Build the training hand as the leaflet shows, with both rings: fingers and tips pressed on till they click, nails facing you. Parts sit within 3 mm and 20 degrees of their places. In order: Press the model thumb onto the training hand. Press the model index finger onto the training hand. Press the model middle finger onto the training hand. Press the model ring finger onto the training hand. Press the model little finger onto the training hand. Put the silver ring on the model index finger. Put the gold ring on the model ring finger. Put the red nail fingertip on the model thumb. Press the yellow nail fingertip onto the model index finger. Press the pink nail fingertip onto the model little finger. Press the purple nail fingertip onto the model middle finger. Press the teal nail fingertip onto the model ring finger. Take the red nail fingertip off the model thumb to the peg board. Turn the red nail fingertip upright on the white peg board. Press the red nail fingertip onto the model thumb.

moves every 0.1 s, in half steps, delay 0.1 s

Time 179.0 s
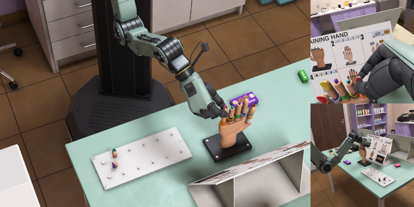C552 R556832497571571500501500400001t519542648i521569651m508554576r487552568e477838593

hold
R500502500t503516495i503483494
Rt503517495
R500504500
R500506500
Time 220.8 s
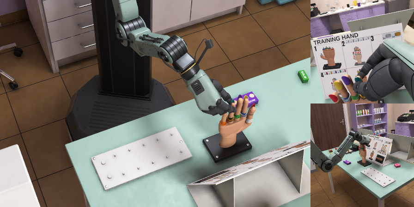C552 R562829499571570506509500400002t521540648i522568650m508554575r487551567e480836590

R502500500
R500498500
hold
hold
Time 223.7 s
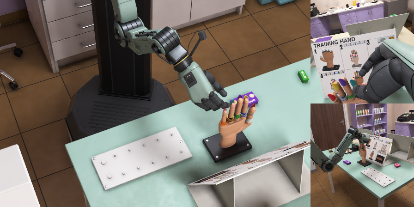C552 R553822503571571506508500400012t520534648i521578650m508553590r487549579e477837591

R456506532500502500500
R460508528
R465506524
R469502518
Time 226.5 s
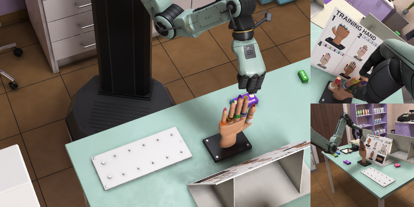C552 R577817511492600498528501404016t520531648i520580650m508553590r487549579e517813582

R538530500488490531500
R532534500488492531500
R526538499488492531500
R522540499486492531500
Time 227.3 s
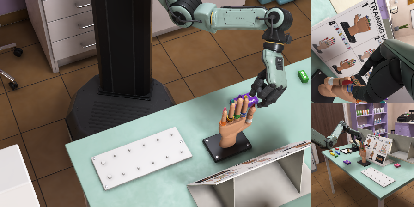C552 R585834510449583479539501408016t520531648i520580650m508553590r487549579e527808589

R492542496496498504500
R490534495
R490526497
R492520498
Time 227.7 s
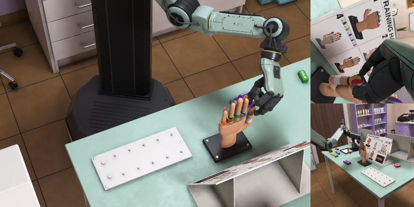C552 R583841509447582477540500408016t520531648i520580650m508553590r487549579e525811590

R496512498
R500504500
hold
hold
R502500500498500508500
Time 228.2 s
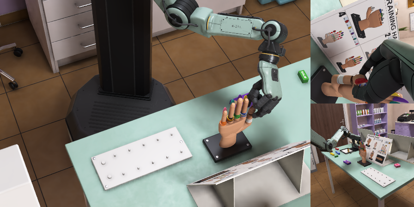C552 R582844509448582477540500408016t520531648i520580650m508553590r487549579e524812590

R506502502493500516500
R508502504491500520500
R506500502493500518500
R504498500495500510500
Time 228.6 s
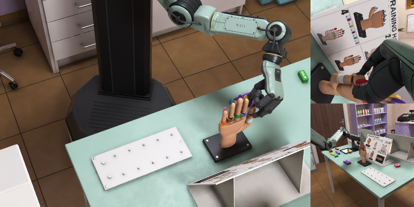C552 R583844509440575474540500408016t520531648i520580650m508553590r487549579e528809591

hold
hold
Rt500501500i500498500
Rt500504500i500495500
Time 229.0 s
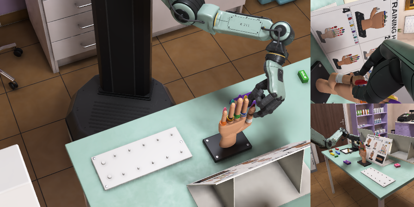C552 R583844509436572472540500408016t520531648i520580650m508553590r487549579e529807591

hold
Rt500504500i501495500
Rt500504500i501495500
Ri500499500
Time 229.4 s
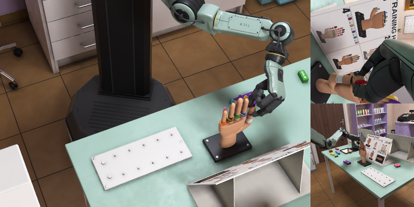C552 R584844509437572472540500408010t520535648i521576650m508553590r487549579e529807591

Rt500503500
Rt500501500i500496499
Rt500505499i501491498m500500498r500500499
Rt501507498i502488497m500499496r500500496
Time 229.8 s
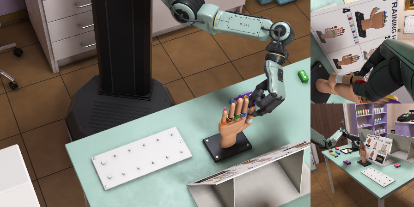C552 R584844509437572472540500408007t520538649i521575650m508553590r487549579e529807591

Rt501508497
Rt501509497m500500496r500500496
R500500502m500500496r500500497
Rt500510498i501490497m500500496r500500497
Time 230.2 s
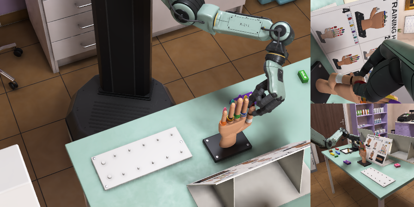C552 R583844509437572472540500408005t520538648i521572650m508552585r487549575e529807591

Rm500500496r500501497
Rt501512497i502487496m500500496r500501497
R496500500504500492500m500500496r500501497
R494498500507500484500m500500496r500501497
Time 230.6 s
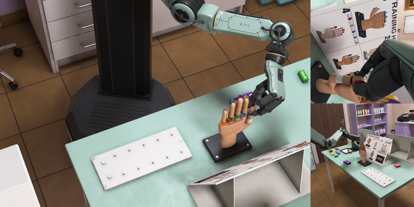C552 R584844509437572472540500408005t520538648i521572650m508553581r487549571e529807591

R492498500507500482500
R490498499507500484500m500501498r500501498
R494498500505500490500
R498500500502500496500
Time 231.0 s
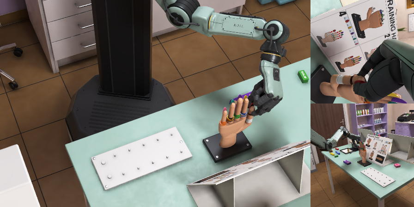C552 R583843508447581476540500409005t520539648i521572650m508553577r487551568e524812591

hold
R498500502
hold
R498502502t501514496i503484495
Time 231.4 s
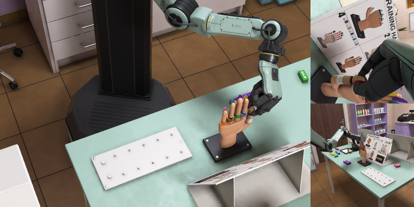C552 R583843508448582477540500409005t520539648i521572650m508554576r487551568e524812590

R498506502t501522492i504476491
R498512502t502524491i505475490r500501500
R498516502
R498518502t503523492i504474490
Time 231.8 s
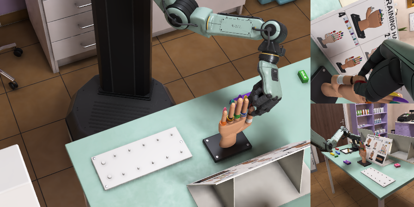C552 R583844508448582476540499409003t518541648i524573650m508554576r487551567e524812590

R498522504t505521493
R496524504
R494524502t510521493
R494524502t508521493
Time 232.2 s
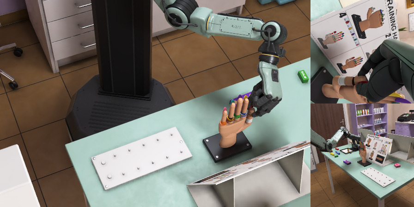C552 R583845508448582476541499409003t514541647i522572650m508554576r487552568e524812591

R494524502
hold
R494518502
R494512502
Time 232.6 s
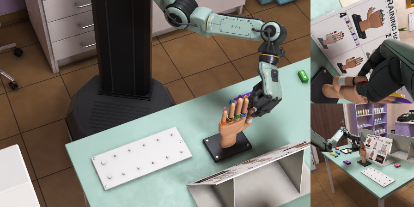C552 R583845508448582476540498409002t513541647i521572650m508553576r487552568e524812591

R494508502
R494506502
R494504502
R494502502
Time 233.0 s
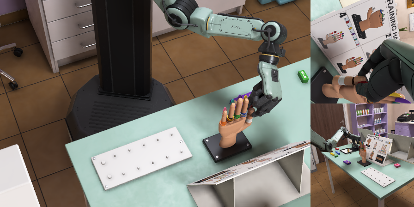C552 R583845508448582476541499409003t515541647i522572650m508553576r487552568e524812591

hold
R496504502t504522492
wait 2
R496502502
R496498502
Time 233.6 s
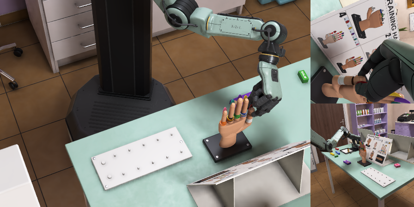C552 R583844508448582476541499409003t516540647i522572650m508553576r487552568e524812591

hold
hold
hold
R496498502
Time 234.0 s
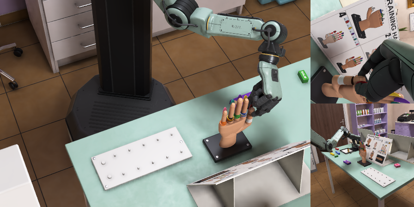C552 R583844508448582477541500409003t516540647i522572650m508553576r487552568e524812591

hold
hold
R496498502500514502500t502522492
R498498500500526502500
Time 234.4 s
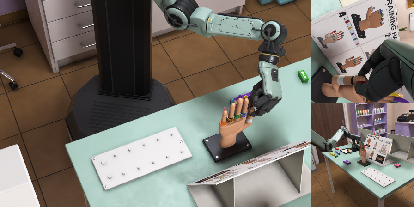C552 R583844508448582477541500409003t516540648i522572650m508553576r487552568e524812591

R498500500502530500500
R496498502502528500500
R496498502500516502500
R496500504500506502500
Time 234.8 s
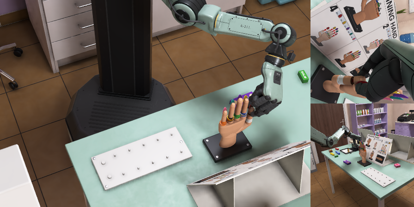C552 R583844508444582488521500402003t516541647i522573650m508553576r487552568e530803587

hold
hold
Rt501516495i503480493
Rt500506498i501493498
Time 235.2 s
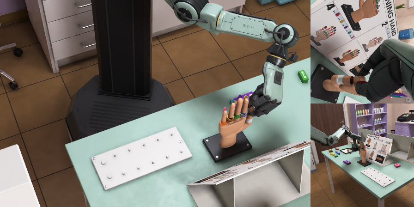C552 R583843508444582489518500402003t516541647i522573650m508553576r487552568e531802587

Rt500499500i500501500
hold
Rt500499500
R500500500t500499500i500500499
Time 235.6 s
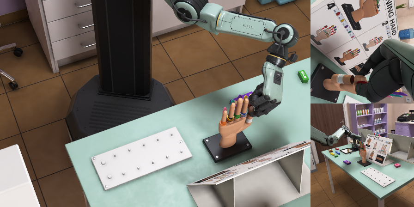C552 R582844509443582490518500402006t515539647i521575651m508554576r487552568e531802587

Rt500497500i499502500
Rt502492500i499507499m500500502r500499503
Rt503492501m500497505r500499506
Rt503496501i499504500m500499508r500499506
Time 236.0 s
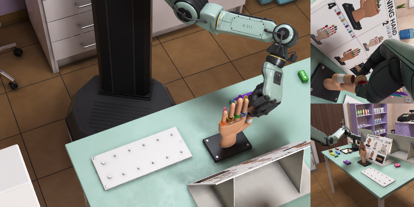C552 R582844509443582489518500402013t516534648i521579650m508553577r487551569e531802587

Rt502499501m500500505r500499507
Rm500501506r500499505
Ri500499500m500500506r500498505
Rt501500500
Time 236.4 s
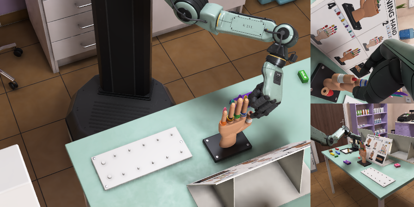C552 R582844509443582489518500402017t519531649i520582650m508552584r487550577e531802587

hold
hold
hold
R500484504
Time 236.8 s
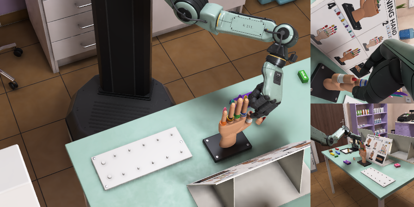C552 R582844509443582489518500402016t519531649i520581650m508552589r487548579e531802587

R499472510500500498500
R501480526500500494500
R500496540503502490500
R498512542505502480500
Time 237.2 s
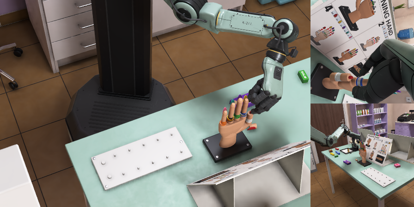C552 R582840512445583489518500402016t519531649i520581650m508552589r487548579e530804588

R498522536506504470500
R494530532506504468500
R494532528506504468500
R495534526506504466500
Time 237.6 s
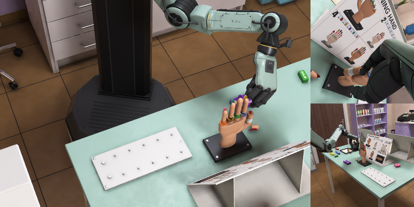C552 R583845520463593493517500401016t519531649i520581650m508552589r487548579e523815593

R495536526506504466500
R495540524506506466500
R495540522506504468500
R497542520503502476500
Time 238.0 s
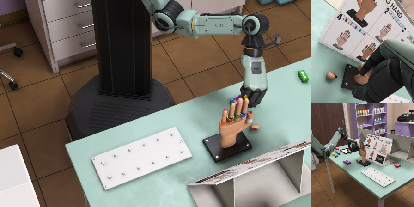C552 R583853526488599498513500401016t519531649i520581650m508552589r487548579e512825598

R499544516501502488500
R499540512500502496500
R500534508
R500520502
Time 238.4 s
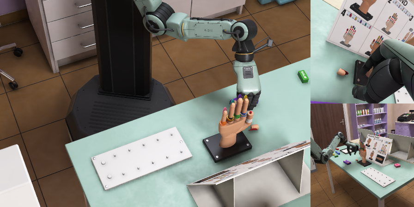C552 R583862530500600500511500401016t519531649i520581650m508552589r487548579e504831602

hold
R500500500
hold
R502500498i500499500
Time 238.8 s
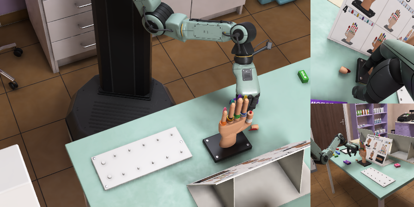C552 R583865530500600500511500401016t519531649i520581650m508552589r487548579e504831602

R509502490t500501500
R517504481
R525508475500498508500i500499500
R527514476499496520500
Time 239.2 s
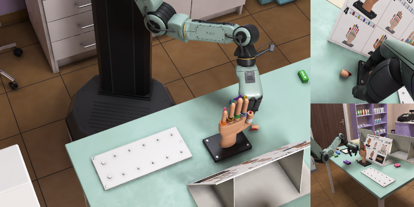C552 R586866527497600500512500401015t519532649i520581650m508552589r487548579e508828599

R527516480497496526500
R525516485494494530500
R521516487494494530500
R517518489494496528500
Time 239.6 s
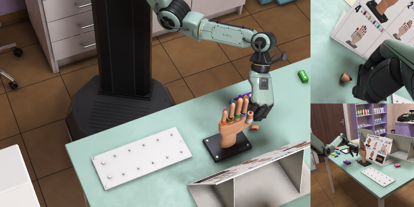C552 R591870523475597497516501401015t519532649i520580650m508552589r487548579e521817595

R515526489495496520500
R515536487497498510500
R507540488500498504500
R500536492
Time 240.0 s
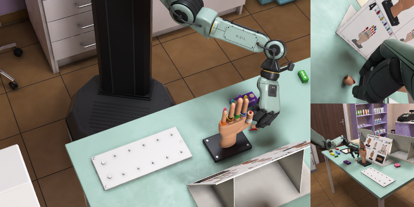C552 R593877520464593494518501402015t520532649i520580650m508552589r487548579e529808592

R496532498
R496526500
R496524500
R496518500
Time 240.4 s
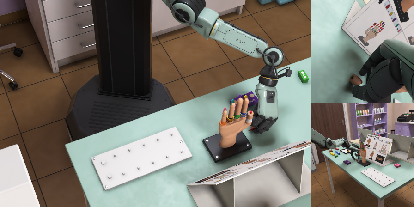C552 R593883519465593494518501402015t520532649i520580650m508552589r487548579e530807591

R498510500
hold
hold
Rt500502500i500497500
Rt500505500i501494500
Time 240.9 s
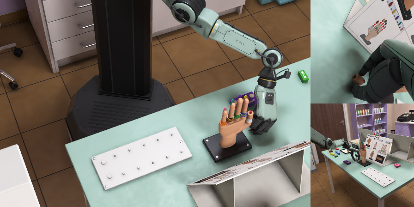C552 R592885519465593494518500402015t520532649i520580650m508552589r487548579e530807591

hold
Rt500504500i501493500
Rt500504500i501493500
Rt500504500i501493500
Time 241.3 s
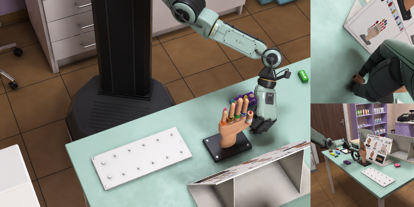C552 R592885519465594494518500402007t520537649i521575651m508552589r487548579e530807591

Rt500501500i501496499
Rt500505498i501492497m500500499r500500499
Rt501510497i502488496m500500496r500500496
Rt501514496i502486496
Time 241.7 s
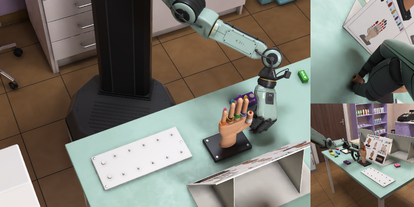C552 R592885519465594494518500402006t519537649i521573651m508552589r487548579e530807591

Rt501513496i502487496m500500496r500500496
R498498500t501513496m500500496r500500497
R498494500m500500496r500500497
R500486500t501510498i502489497m500500496r500501497
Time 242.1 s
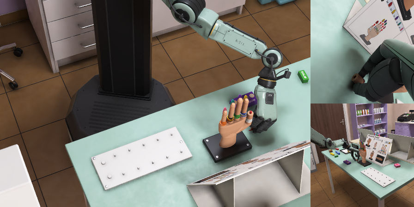C552 R592885519465593494518500402004t519538648i521572650m508552583r487548574e529807591

R500478500t501506498i501493498m500500496r500501497
R500472500i501494498r500501497
R500468500t501507498m500501498r500501498
R500464500
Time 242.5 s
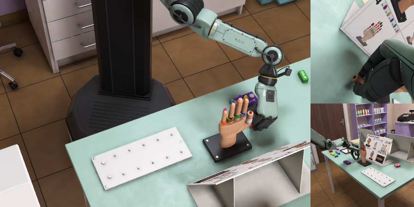C552 R592879519465594494518500402005t520537648i521572650m508552579r487550570e528809592

R500468500
R500482500
R500494500
hold
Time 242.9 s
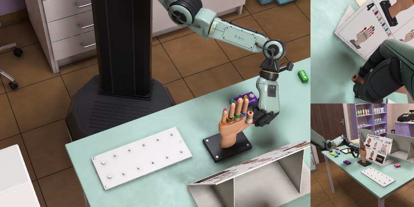C552 R592874519465594494518500402006t520538648i521572650m508553578r487550569e527810592

hold
R491492514
R485482525
R474476533
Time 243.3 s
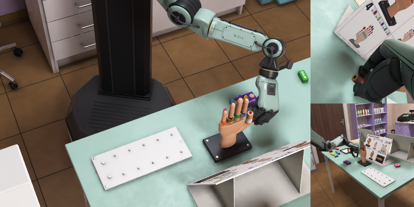C552 R591872522465594494518500402006t520538648i521572650m508553578r487550569e525814594

R464472534t501509498i501492498r500501500
R450474531500502502500t501510498i501491498m500500499r500501499
R439472525500504502500t502511497i502489497m500501498
R423474510500506500500t502512497i502488496r500501499
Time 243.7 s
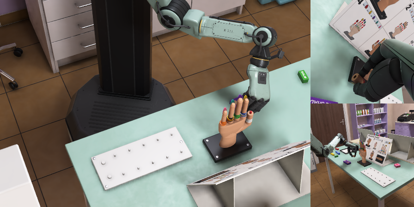C552 R580866529465594494517500401005t520538648i521572651m508554577r487551569e515824600

R410478497502508498500t502513496i502487495
R401484482502508500500i502487496r500500499
R398490470502508500500
R400498462502510500500
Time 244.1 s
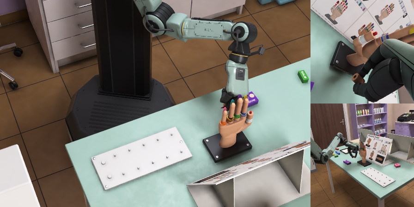C552 R559862526467594496512500401005t520539648i521572650m508554576r487552568e501832601

R402502456500510500500
R403506452500508500500
R405510450500508498500
R409512449500508498500
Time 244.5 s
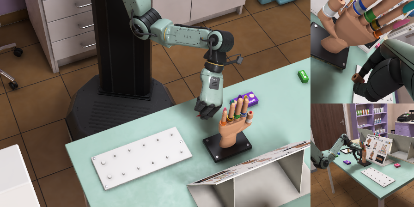C552 R538863515469595499505501400005t520539648i522572651m508554576r487551567e490837600

R409516447498508500500
R413520447498508500500
R417522449500508498500
R423522452498506498500
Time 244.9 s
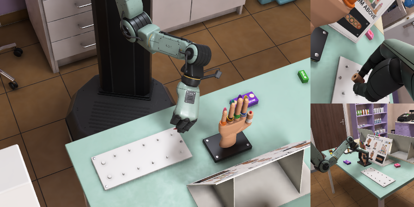C552 R520867505470595501500501400005t520539648i522572651m508554576r487551567e484838599

R430524456498506498500
R436526460498506498500
R442526465498504500500
R448528469498504500500
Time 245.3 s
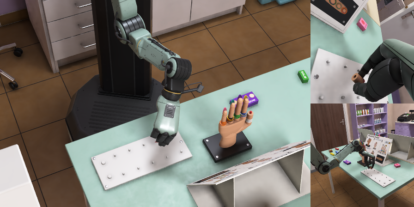C552 R504873494472596502495501400005t520539648i522572651m508554576r487551567e477839596

R453526473
R461524480
R467524484
R473522486t501511497i501489496
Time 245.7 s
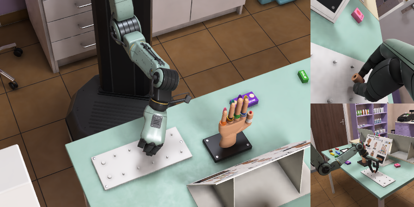C552 R494879489472596502494500400005t520539648i522572651m508554576r487551567e473839596

R477518489500500500500t501507499i501493498
R484514491t501506499i501494498r500500501
R488510495m500499501
R494504498m500499502r500499502
